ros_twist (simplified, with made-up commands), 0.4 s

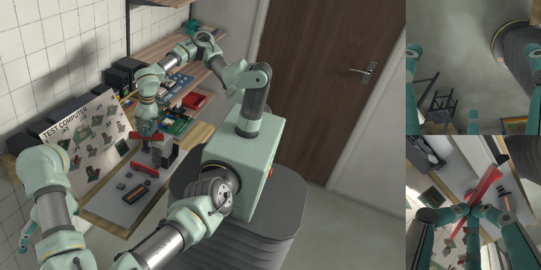R 436 -148 204, 0 -1 -100, -41 91 -1, 1, tips 0 -15 145, 5 2 146, -4 2 146. L 328 429 307, 0 0 -100, 30 -95 0, 142, tips 0 82 147, 71 -41 147, -71 -41 147. Base. Camera -89 765 1011, 24 -76 -60, -92 -38 12

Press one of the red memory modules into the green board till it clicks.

right_twist: {linear: {x: 0.032, y: -0.229, z: -0.037}, angular: {x: 0.01, y: 0.03, z: 1.44}}
right_gripper: {position: 0.038}
right_thumb: {thumb_x: 0.000, thumb_y: 0.000, thumb_z: 0.000}
right_index: {index_x: 0.000, index_y: 0.000, index_z: 0.000}
right_middle: {middle_x: 0.000, middle_y: 0.000, middle_z: 0.000}
left_twist: {linear: {x: 0.000, y: -0.001, z: 0.000}, angular: {x: 0.00, y: 0.00, z: 0.00}}
left_gripper: {position: 0.142}
left_thumb: {thumb_x: 0.000, thumb_y: 0.000, thumb_z: 0.000}
left_index: {index_x: 0.000, index_y: 0.000, index_z: 0.000}
left_middle: {middle_x: 0.000, middle_y: 0.000, middle_z: 0.000}
cmd_vel: {linear: {x: 0.000, y: 0.000}, angular: {z: 0.000}}
